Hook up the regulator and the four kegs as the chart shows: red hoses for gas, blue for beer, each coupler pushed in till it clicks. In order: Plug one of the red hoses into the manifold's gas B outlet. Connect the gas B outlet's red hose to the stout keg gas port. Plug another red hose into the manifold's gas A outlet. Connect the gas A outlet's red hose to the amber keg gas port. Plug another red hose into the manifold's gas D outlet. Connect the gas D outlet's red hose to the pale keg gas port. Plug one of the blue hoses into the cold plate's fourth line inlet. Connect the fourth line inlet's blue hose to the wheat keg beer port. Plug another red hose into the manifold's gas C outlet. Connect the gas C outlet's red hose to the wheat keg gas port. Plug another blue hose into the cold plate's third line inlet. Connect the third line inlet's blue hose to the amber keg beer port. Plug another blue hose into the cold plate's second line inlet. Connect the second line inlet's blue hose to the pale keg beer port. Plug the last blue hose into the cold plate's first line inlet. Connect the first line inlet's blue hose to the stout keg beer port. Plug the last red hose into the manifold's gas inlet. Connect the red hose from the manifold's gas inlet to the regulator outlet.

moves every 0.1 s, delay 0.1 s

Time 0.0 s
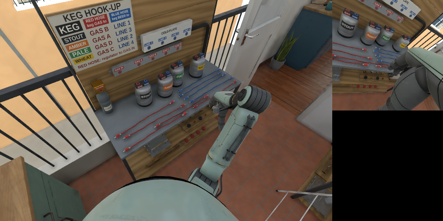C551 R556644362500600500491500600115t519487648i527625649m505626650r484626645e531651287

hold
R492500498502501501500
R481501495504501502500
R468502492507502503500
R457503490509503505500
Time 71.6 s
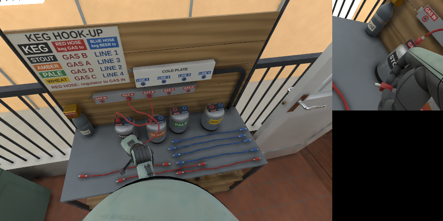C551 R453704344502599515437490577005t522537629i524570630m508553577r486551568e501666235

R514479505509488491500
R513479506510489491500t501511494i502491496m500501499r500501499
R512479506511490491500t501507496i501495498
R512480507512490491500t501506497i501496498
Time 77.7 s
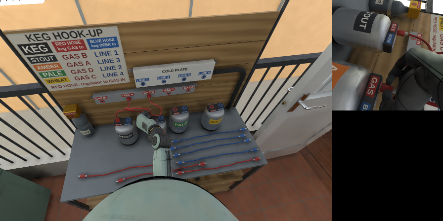C551 R476684387521547586404495526005t520538631i524570631m508554575r486552567e498667247

R501504499504500503500
R501507499
R501508500
R502508500499500499500
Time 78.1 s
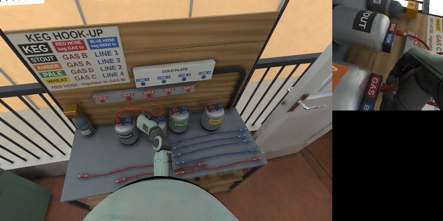C551 R476684387519543588404491525005t519538630i524570631m508554575r486552567e498667246

R502507500
R502504500499500500500
R501502500
R501499501
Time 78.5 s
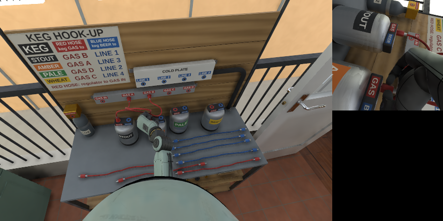C551 R476684387519543588404491525005t519538630i524570631m508554575r486552567e498667246

R501497500
R501497500
hold
hold
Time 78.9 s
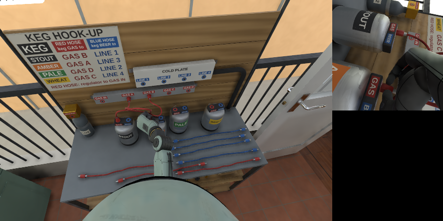C551 R476684387519544588404492525005t520538631i524570631m508554575r486552567e498667245

R500499500501500501500t505524487m500500501r500500501
R500500500t504515492i503489493m500499505r500498504
Rt503503498i500502498m500500508r500499507
R500499500t503496500i499508499m500499511r500497510
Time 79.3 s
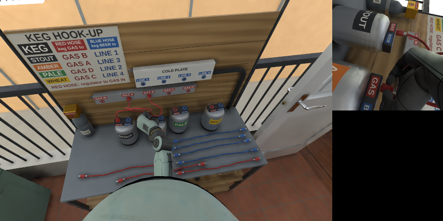C551 R476684387519543588404491525005t520538631i525570631m508554577r486551568e498667246

R500496502499500497500i498509500m500500507r500499507
R500492505498500494500t501495500i498508501m499499506r500499506
R501490506498500494500t500498498i499502500
R502491505498500495500t500500498m500499502r500499502
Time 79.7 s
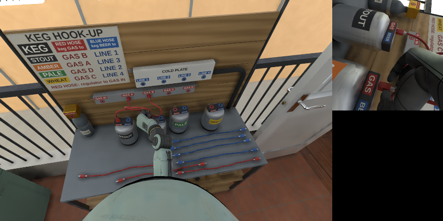C551 R476682388521543588403495525012t523534630i523578631m508553587r486549578e498667248

R501495503t499501499i500499500
hold
R500500500
hold
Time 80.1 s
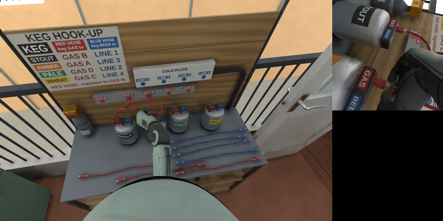C551 R477679390523544587403500526012t522534629i523579631m508552589r486548580e498666250

Rt500501500i500498500
Rt500505500i501495500
Ri501495500
Ri501495500
Ri501495500
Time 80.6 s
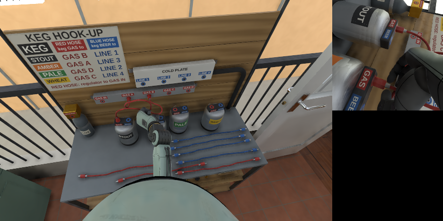C551 R477679390523544587403500526007t522537629i524575631m508552589r486548580e498666250

Ri500495500
Rt500502500i500495500
Rt500503500i500495500
Rt500504500i501495500
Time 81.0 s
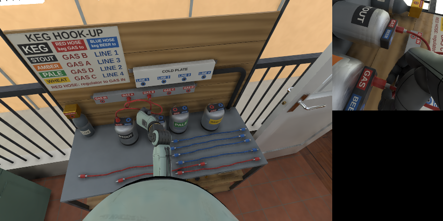C551 R477679390523544587403500526002t523539629i524569631m508552589r486548580e498666250

Rt500505500i500500499
Rt500505497i501495497r500500499
Rt501513493i502487492m500500497r500500497
Rt502518489i504481488m500500496r500500496
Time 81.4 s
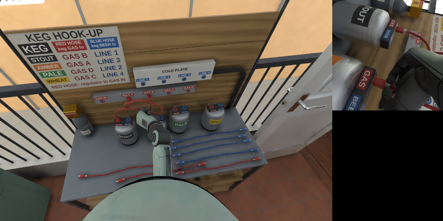C551 R477679390523544587403500526000t523542629i524567631m508552589r486548580e498666250

Rt501514493i503485492m500500496
Rt501509496i502490495m500500496r500500496
Rm500500496
Rt501511494i502488493m500500496r500500497
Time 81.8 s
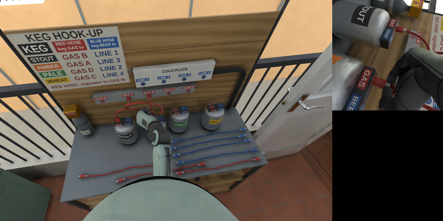C551 R477679390523544587403500526000t523543629i525566631m508552584r486548575e498666250

Ri502488494m500500496r500501497
Rt500511495i502489494m500500496r500501497
Rt501513494i503487493r500501497
Rt501515492i503485491m500501497r500501497
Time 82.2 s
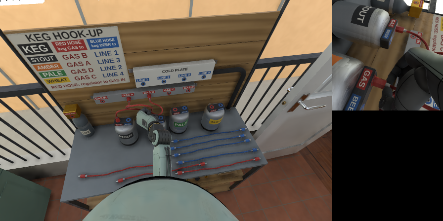C551 R477679390523544587403500526000t523543629i525566631m508553579r487549571e498666250

R499503500t502517491i504483490r500501497
R499505500t502519489i504481488m500501498r500501498
R499508499t502521488i504480487r500501498
R499510500r500501499
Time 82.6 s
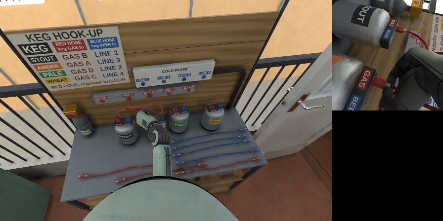C551 R476679390523543587403500526000t522543628i525565631m508554576r487551568e498666251

R500509500
R500508499
R500505499
R500503499
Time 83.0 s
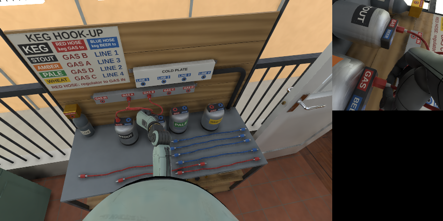C551 R476680390523543587403499526000t522543628i525565631m508554576r487551567e498666251

R500500499
R500498499
R500498499
R500498499
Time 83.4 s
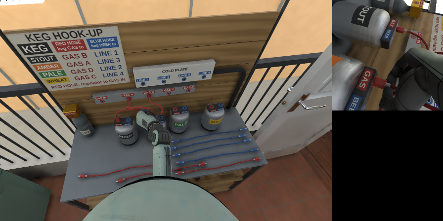C551 R476679390523544587403500526000t522543628i525565631m508554576r487551567e498666250

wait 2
Rt503518490i504483489m500500501r500500501
Rt501507497i501495495m500499506r500498505
Rt500495500i499509499m500500508r500497509
Rt500489502i498514500m500499511r500500508
Rt500488502i498514500m500500509r500499508
Rt500490501i499508501m500499507r500499507
